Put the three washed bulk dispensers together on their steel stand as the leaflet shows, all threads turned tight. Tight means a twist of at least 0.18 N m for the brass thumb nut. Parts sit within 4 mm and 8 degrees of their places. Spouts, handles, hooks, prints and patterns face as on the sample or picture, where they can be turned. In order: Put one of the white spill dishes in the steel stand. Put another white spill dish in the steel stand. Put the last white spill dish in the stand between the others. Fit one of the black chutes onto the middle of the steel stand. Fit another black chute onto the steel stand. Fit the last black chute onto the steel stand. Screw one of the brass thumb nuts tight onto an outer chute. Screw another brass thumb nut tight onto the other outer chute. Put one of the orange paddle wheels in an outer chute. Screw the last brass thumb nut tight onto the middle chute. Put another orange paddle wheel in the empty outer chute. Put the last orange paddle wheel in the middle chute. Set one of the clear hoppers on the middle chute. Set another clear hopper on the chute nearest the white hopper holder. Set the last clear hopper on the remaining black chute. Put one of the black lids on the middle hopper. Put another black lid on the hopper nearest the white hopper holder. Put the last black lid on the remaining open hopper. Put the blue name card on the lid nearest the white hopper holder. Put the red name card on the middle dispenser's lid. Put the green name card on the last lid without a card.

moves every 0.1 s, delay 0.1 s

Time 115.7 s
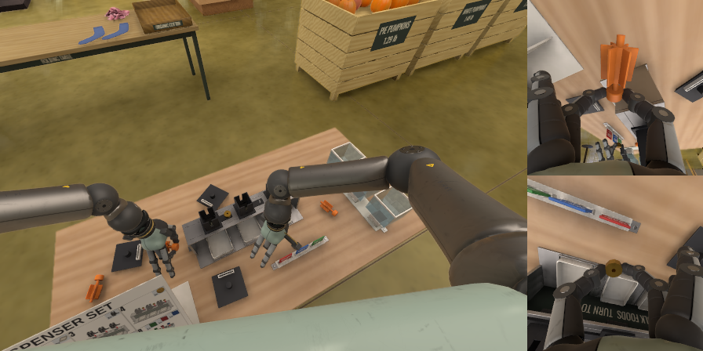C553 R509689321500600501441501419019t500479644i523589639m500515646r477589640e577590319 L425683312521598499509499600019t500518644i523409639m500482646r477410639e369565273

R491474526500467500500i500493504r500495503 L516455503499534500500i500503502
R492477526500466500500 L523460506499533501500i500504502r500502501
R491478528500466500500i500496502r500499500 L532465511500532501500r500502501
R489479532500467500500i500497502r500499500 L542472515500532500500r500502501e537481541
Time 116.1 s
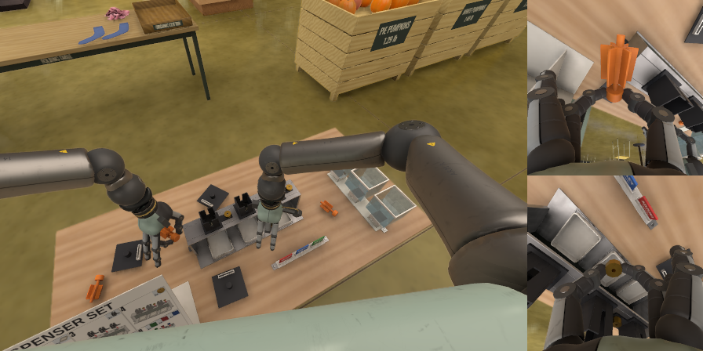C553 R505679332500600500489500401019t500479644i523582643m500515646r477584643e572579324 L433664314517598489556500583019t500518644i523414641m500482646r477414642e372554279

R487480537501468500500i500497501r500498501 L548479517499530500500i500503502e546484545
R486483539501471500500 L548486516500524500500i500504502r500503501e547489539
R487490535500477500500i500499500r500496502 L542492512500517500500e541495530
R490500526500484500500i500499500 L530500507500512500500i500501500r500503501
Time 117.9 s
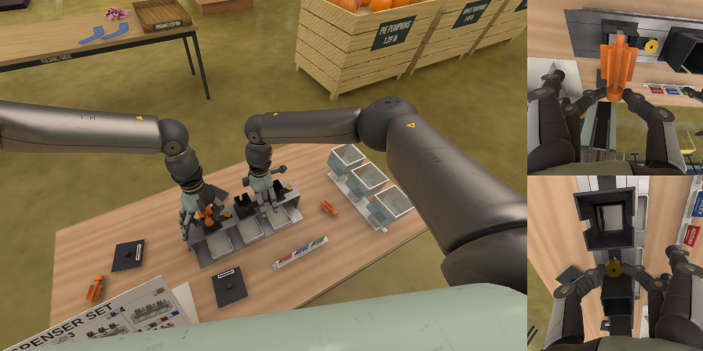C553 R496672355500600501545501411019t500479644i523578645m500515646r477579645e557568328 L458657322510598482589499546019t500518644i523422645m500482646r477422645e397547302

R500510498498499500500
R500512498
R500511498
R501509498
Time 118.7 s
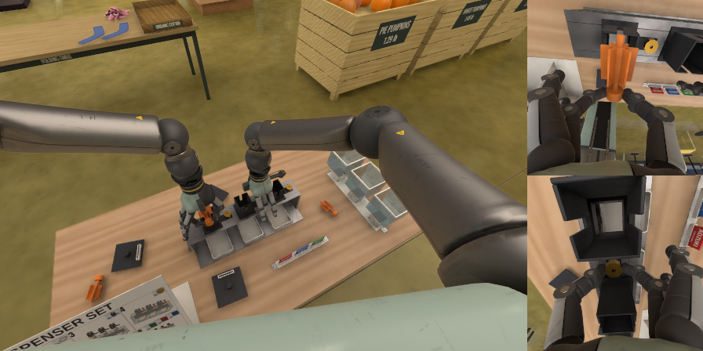C553 R496679354501600500546499411019t500479644i523578645m500515646r477579645e555573327 L458657322510598482589499546019t500518644i523422645m500482646r477422645e398547302

hold
R501500500t500509497m500485494
R500501498t500501500m500499500
R495500493t500499500m500501500
R494500488t500499500
R509500488m500501500
R527500492t500500499
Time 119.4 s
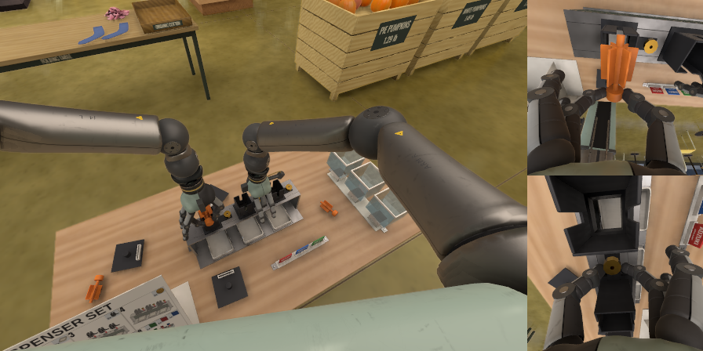C553 R494679353501600500546500411023t500476645i523578645m500516646r477579645e554573327 L458657322510598482589499546019t500518644i523422645m500482646r477422645e397547302

R528500490m500502500
R517501489t500509498 L502498498500500501500
R499501507t500512497
R485501526t500513497
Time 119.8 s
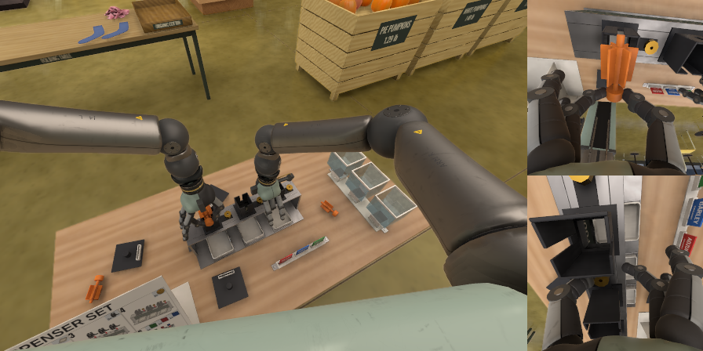C553 R503679351500600500546500411033t500468646i523578645m500518646r477579645e563572326 L458657322510598482589500546019t500518644i523422645m500482646r477422645e397547301

R471500522t500508498
R465499508t500501500i500512494m500503500r500511494
R472499502t500498501i500513493r500514492
R484499502t500498502i500513493
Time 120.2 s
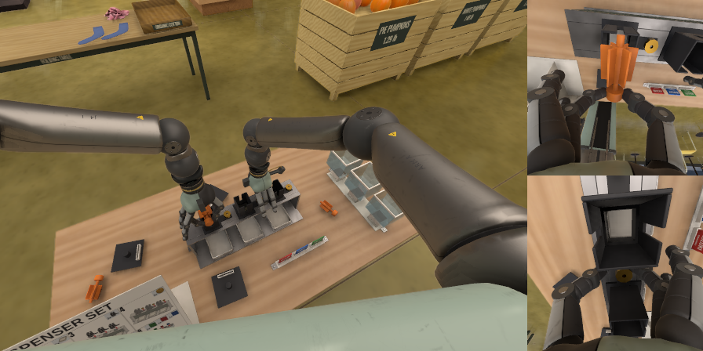C553 R494680359502600499546498411036t500479643i523580644m500532649r477580644e549573326 L458657322510598482589500546019t500518644i523422645m500482646r477422645e398547302

R502499489t500499501i500508495m500482497r500508495
R515500473m500481496e528498503
R529499477m500488497
R536498489i500505496m500499500r500504497
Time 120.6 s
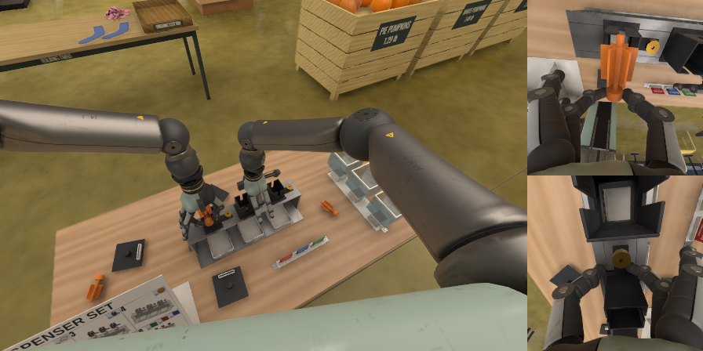C553 R493680353501600500546499411027t500477644i523593637m500521646r477594636e553573326 L459658322510598481589500546019t500518644i523422645m500482646r477422645e399547302

R529499491i500506496m500504501r500504496
R516500489t500511498
R498500507t500514498r500504497
R485500527t500513498
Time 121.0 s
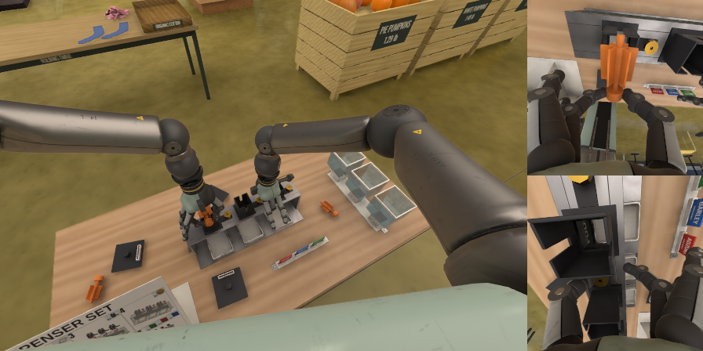C553 R503680350500600500545500411034t500469646i523599633m500520646r477596635e563572326 L458658322510598481589500546019t500518644i523422645m500482646r477422645e397547301

R471500523t500509498r500504497
R465500508t500501500i500501499r500504497
R473499502t500497500i500502498r500504496 L500500500
Rt500496501m500487499r500503497
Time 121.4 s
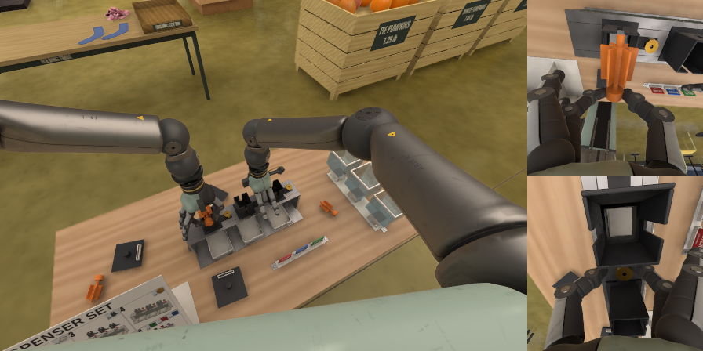C553 R494680359501600499546498411035t500481644i523599632m500533648r477598633e549573326 L458658322510598482589500546019t500518644i523422645m500482646r477422645e398547302

R504500489m500483498r500503497
R515500474m500481497r500502498
R529499477m500486497r500502498
R536498488i500501499m500498499
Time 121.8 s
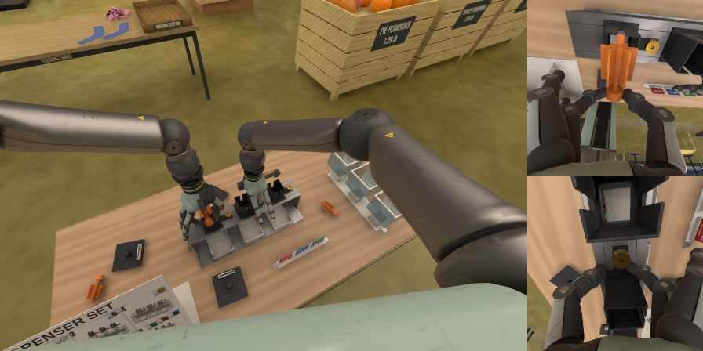C553 R493680353501600500546499411027t500477645i523601631m500521647r477598633e552574326 L459658322510598481589500546019t500518644i523422645m500482646r477422645e399547302

R530499491m500504500r500502498
R516501490t500511498m500506501r500505495
R498501507t500514497
R485500526t500513497
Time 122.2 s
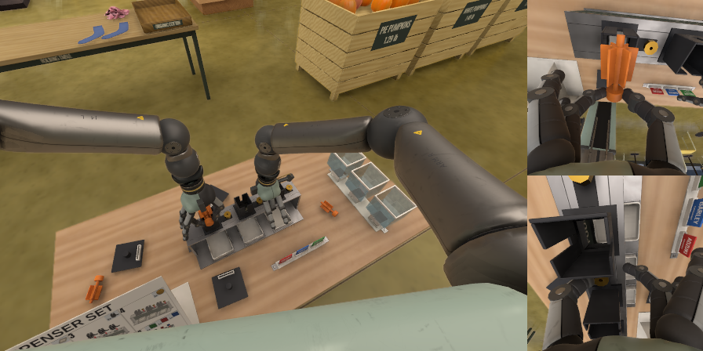C553 R503680350500600500546500411034t500468646i523602630m500520646r477596635e563573326 L458658322510598481589500546019t500518644i523422645m500482646r477422645e398547301

R472499523t500509497
R466500509t500501500
R473500503t500497501
Rm500487498
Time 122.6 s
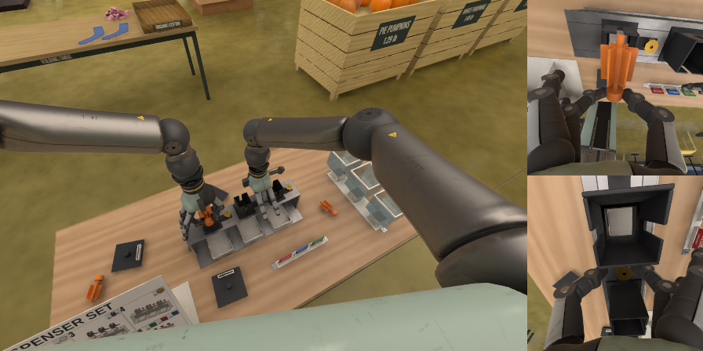C553 R494680359501600499546498411035t500481643i523602630m500534648r477597634e549574326 L458658322510598482589500546019t500518644i523422645m500482646r477422645e398547302

R504500489m500483498
R515499473m500481497
R529499477m500486497e538496503
R536499489m500498500r500505495
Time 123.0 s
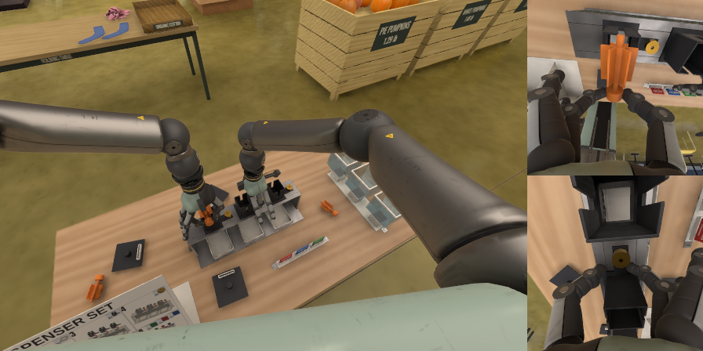C553 R493680353501600500546499411027t500477645i523602630m500522647r477597634e553574326 L459658322510598481589500546019t500518644i523422645m500482646r477422645e399547302

R530499492m500503501
R517500490t500511498m500505501
R498500507t500513498
R485500526t500515497m500502500
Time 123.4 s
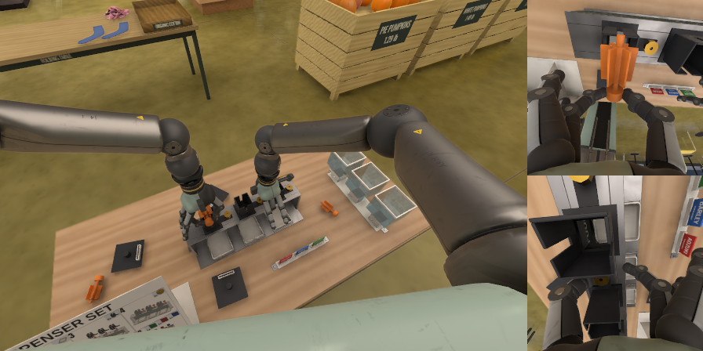C553 R503679350500600500546500411035t500467647i523602630m500520646r477597634e563572326 L458658322510598481589500546019t500518644i523422645m500482646r477422645e398547301

R472500523t500511497
R465500509t500502499
R473499503t500498501i500501499
Rt500496501m500487498
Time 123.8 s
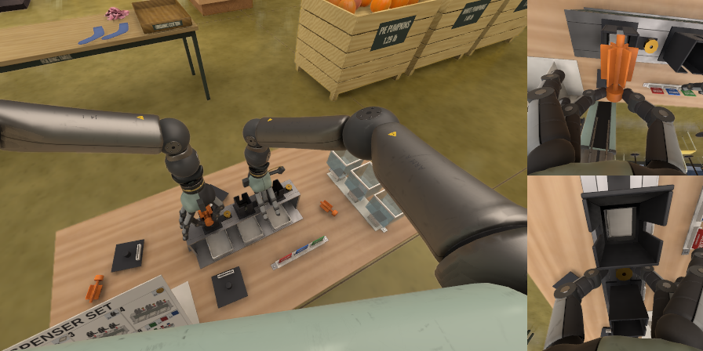C553 R494680359501600499546498411035t500481644i523602630m500533648r477598634e549573326 L458657322510598482589500546019t500518644i523422645m500482646r477422645e398547302

R504500489m500482497
R515500473m500482497
R529499477m500488497
R536498488m500499500
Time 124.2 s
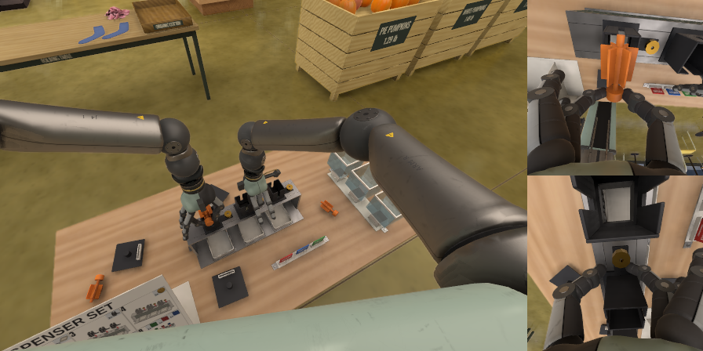C553 R493680353501600500546499411026t500477645i523603629m500521646r477598634e553573326 L459658322510598481589500546019t500518644i523422645m500482646r477422645e399547302

R530499492m500503501
R517501490t500511498m500505501
R498501507t500514498
R485500526t500514497
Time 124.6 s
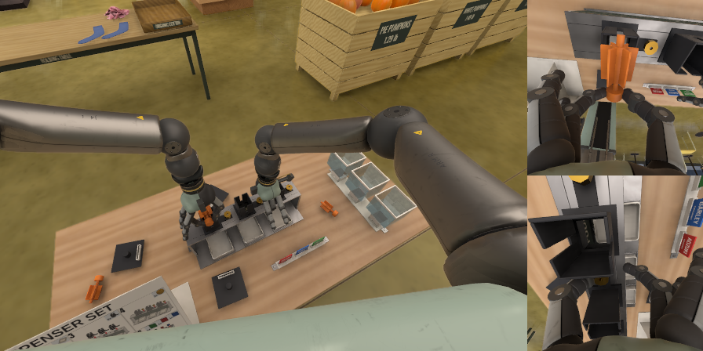C553 R503679350500600500546500411035t500468646i523603629m500520646r477598634e563573326 L458658322510598481589500546019t500518644i523422645m500482646r477422645e398547301

R472499523t500510498
R465500509t500502500
R474500503t500497501m500498500
R487499504m500487499
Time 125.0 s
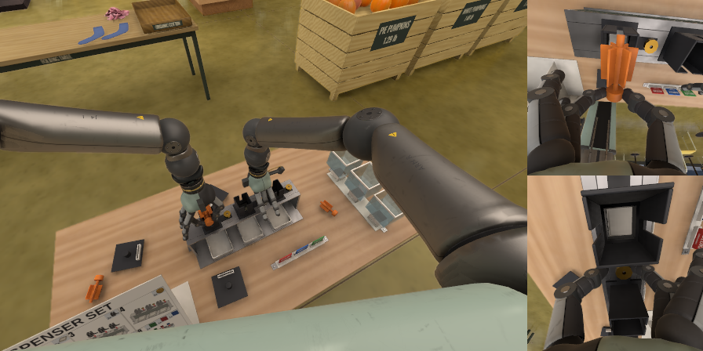C553 R493680358501600499546498411035t500481644i523603629m500533648r477598634e549574326 L458657322510598482589500546019t500518644i523422645m500482646r477422645e398547302

R502500494m500483498
R510500483m500481497
R517500487m500484497
R519499497m500490498
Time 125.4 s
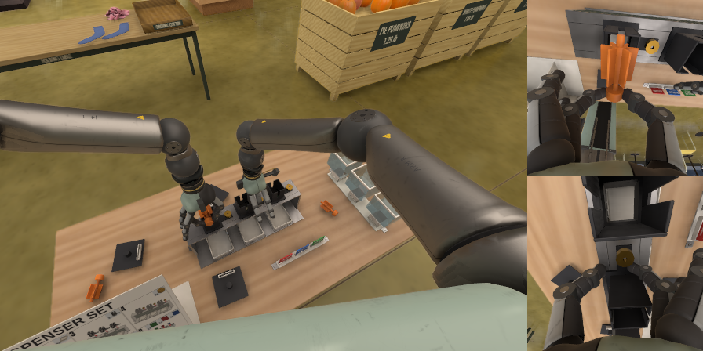C553 R492680355501600499546499411028t500477645i523603629m500522647r477598634e550574326 L459658322510598481589500545019t500518644i523422645m500482646r477422645e398547302

R512498501m500495499
Rm500496499
R502499501m500497499
Rm500498499
